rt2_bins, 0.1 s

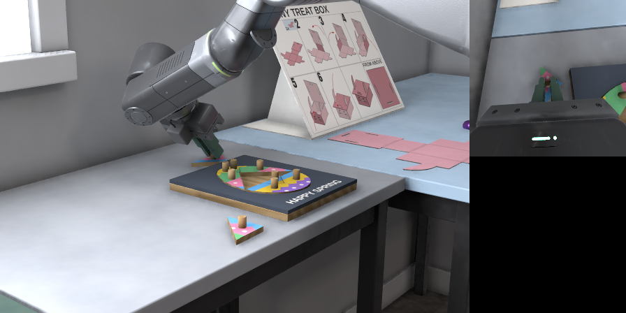R 783 -274 806, -6 -66 -74, -100 9 0, 10. Camera 24 795 1158, 53 -80 -27, -83 -55 0

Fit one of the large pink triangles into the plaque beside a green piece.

0 128 128 130 128 128 128 255
